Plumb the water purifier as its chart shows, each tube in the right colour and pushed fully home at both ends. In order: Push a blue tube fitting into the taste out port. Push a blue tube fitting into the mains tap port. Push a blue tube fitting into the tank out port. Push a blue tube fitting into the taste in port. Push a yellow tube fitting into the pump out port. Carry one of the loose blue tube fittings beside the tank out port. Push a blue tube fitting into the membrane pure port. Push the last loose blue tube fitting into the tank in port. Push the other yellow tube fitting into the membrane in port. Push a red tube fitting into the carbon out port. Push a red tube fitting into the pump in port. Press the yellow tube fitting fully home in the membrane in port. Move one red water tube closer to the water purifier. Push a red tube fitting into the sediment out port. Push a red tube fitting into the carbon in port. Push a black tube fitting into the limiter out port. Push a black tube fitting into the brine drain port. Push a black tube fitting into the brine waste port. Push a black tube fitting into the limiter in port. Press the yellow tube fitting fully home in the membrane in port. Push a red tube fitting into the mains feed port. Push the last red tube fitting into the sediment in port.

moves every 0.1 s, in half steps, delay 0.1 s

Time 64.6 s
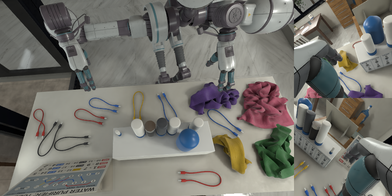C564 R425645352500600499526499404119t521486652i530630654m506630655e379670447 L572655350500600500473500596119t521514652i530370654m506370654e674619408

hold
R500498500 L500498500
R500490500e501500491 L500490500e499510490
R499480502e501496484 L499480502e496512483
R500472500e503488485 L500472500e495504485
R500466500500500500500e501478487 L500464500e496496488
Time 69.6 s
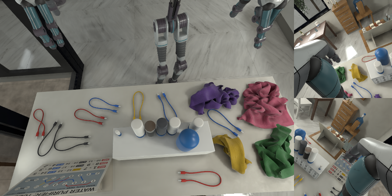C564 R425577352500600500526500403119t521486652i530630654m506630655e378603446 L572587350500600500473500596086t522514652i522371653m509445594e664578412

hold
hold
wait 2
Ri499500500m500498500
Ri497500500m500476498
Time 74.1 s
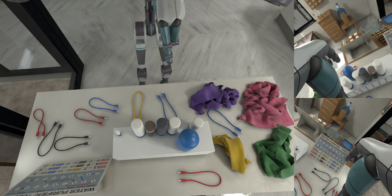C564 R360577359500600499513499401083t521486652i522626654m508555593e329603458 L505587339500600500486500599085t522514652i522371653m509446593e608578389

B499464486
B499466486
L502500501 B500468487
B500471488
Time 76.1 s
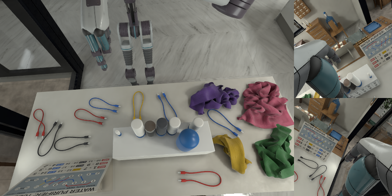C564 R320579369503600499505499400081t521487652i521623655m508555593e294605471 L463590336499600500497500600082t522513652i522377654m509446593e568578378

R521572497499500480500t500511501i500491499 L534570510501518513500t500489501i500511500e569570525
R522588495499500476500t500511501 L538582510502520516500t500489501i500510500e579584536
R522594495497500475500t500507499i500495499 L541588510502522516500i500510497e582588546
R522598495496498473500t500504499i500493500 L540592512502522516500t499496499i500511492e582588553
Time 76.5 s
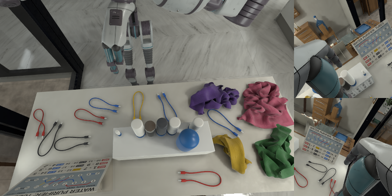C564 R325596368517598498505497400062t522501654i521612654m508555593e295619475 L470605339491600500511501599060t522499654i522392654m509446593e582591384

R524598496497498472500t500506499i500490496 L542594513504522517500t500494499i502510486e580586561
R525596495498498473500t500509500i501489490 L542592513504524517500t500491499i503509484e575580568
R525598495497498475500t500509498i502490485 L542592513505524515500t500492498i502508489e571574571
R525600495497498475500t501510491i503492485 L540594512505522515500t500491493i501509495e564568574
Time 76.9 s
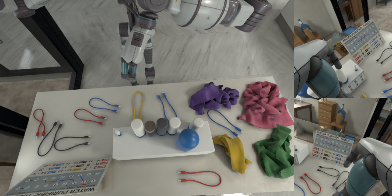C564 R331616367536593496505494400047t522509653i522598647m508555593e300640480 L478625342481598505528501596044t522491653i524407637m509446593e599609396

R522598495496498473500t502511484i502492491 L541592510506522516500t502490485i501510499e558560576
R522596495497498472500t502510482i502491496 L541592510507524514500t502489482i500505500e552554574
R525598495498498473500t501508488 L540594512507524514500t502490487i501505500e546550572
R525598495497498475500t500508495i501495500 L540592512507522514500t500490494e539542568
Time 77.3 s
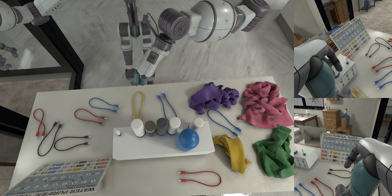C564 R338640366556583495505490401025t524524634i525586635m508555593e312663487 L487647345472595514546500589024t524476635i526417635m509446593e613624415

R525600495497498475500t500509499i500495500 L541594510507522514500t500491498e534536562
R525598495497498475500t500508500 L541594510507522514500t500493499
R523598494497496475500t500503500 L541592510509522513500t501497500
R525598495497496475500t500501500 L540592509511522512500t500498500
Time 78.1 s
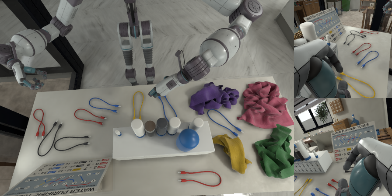C564 R349678364582557495505485401014t524533633i526581635m508554593e334689493 L503685351465586536572500570012t524465633i526421634m509446592e619638432

R520580494499496480500t500502500i500499500m500499500 L538592510511522509500i500498501m500500501e486536503
R517564496498498484500i500502500m500500501 L538592510513524509500e481540497
R513546499499498487500i500501500 L540594512513524509500e475542491
R506524499 L540592509512522508500
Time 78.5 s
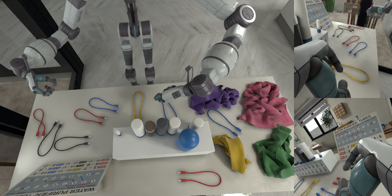C564 R353694363590544496505482402011t524535633i526580635m508554593e346698491 L513707355466579551583501555011t524464633i526420635m509446593e615649433

L538592510511522505500
L534586510511522505500
L531576511511520505500
L523560508511516502500
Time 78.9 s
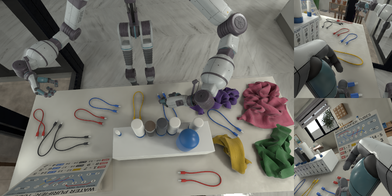C564 R353695363590543497505482402012t524535633i526581635m508554593e346699491 L520723357470573561590501543011t524464633i526419635m509446593e610656430

L518544505507512500500
L509522501
L503508502
hold
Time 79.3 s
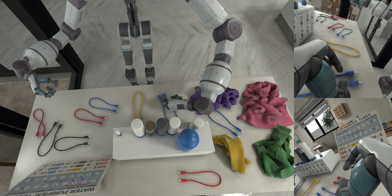C564 R353695362590543497505482402012t524535633i526581635m508554593e346699491 L523730359473570566593501537011t524464633i526419635m509446593e605661427

hold
L497506512497498505500e509498513
L494514527495496511500e517504530
L493520541492494516500
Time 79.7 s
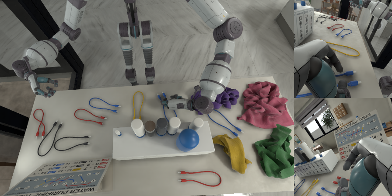C564 R353695362590543497505482402012t524535633i526581635m508554593e346699491 L522731360471571565593503538011t524464633i526419635m509446593e605661428

L491524544491492518500
L492526535494494513500
L493530522497496508500
L495528508
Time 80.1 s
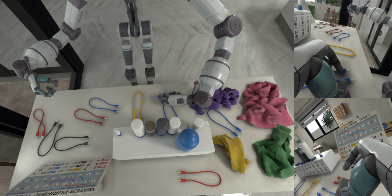C564 R353695363590543497505482402012t524535633i526581635m508554593e346699491 L520737369461570560590515541011t524464633i526419635m509446593e609665439

L499520502
L506512502500506500500
L514506504500512500500
L516502505501516498500
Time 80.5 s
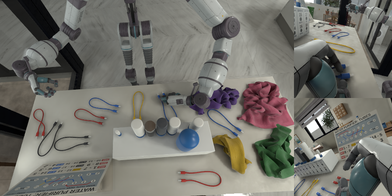C564 R353695363590543497505482402012t524535633i526581635m508554593e346699491 L521740369463570561591516538011t524464633i526419635m509446593e607666438

L516504505502516494500
L509508504504510486500
L502510501507504478500
L499512502507502481500i499499501
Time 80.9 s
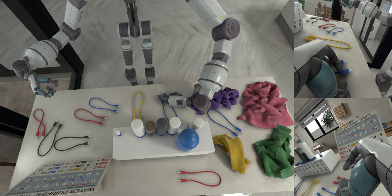C564 R353695363590543497505482402012t524535633i526581635m508554593e346699491 L524741370473571565595507531011t524464633i527421634m509446593e606665434

L500514504506500487500
L500512504503500492500i498497503
Li498496504
Li498495504
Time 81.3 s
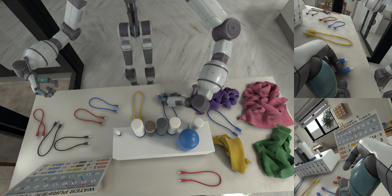C564 R353695363590543497505483402012t524535633i526581635m508554593e346699491 L524741369477571567595501531010t524464633i527422633m509446593e606664432

L500510507i498494505e502496497
Li498494505
Li498493505
Li498493505
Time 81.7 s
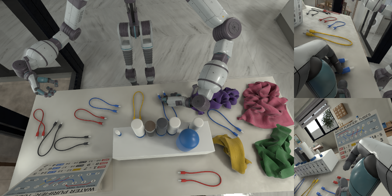C564 R353695363590543497505483402012t524535633i526581635m508554593e346699491 L524741369477571567595501532010t524464633i526421634m509446593e606663432

L497508508500500504500
L497502508496500514500i498492505
L498496506494502517500i498495503
L501492503494502517500
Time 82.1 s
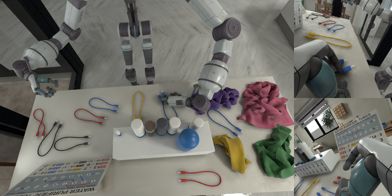C564 R353695363590543497505483402012t524535633i526581635m508554593e346699491 L524741370472571565595508531013t524464633i525416638m509446593e606664434

L500494500497500512500i499500500
L500500500500500504500i501504498
L504504500500506500500i501505497
L511504502500512500500
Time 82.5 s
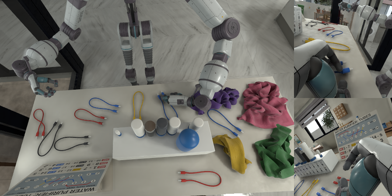C564 R353695363590543497505482402012t524535633i526581635m508554593e346699491 L524740370469570564594515529013t524464633i525417637m509446593e606666435

L513504501501514498500
L513504501503512492500i500501499
L507506500504508486500
L502510501506504480500
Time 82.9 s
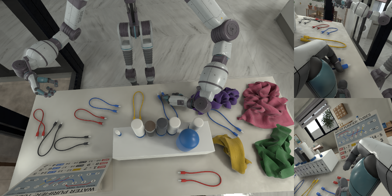C564 R353695363590543497505482402012t524535633i526581635m508554593e346699491 L527741370478571567597510521011t524464633i526419635m509446593e604665431

L499510502505502482500
L500504500501500487500
hold
hold
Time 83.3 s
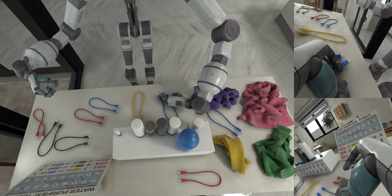C564 R353695363590543497505482402012t524535633i526581635m508554593e346699491 L527742371485571568598501521011t524464633i526419635m509446593e604664430

L502506501501500498500
hold
hold
L496504502i500502500
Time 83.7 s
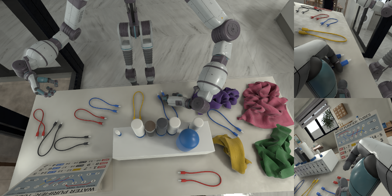C564 R353695363590543497505482402012t524535633i526581635m508554593e346699491 L527742371485571568598500521011t524464633i526419635m508446593e604664430

L493504503t500496500i501505500
L492504502
L492504502i501505500
L492504502i500505500
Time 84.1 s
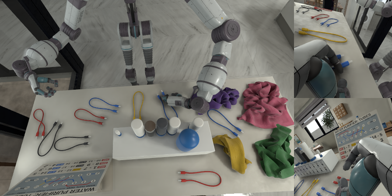C564 R353695363590543497505482402012t524535633i526581635m508554593e346699491 L526742371485571568598500521006t524461633i527423635m509446592e604664430

L493504500t500498500i500505500
Lt500497500i501505500
L497502501t500497500i501505500
Lt500496500i501505500
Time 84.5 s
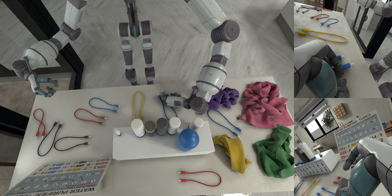C564 R353695363590543497505482402012t524535633i526581635m508554593e346699491 L525742370485571568598500521000t524458633i527428635m509446592e604664429

Lt500496500i500505500
Lt500496500i500505499
Lt500496500i501505499
Lt500496500i501505499
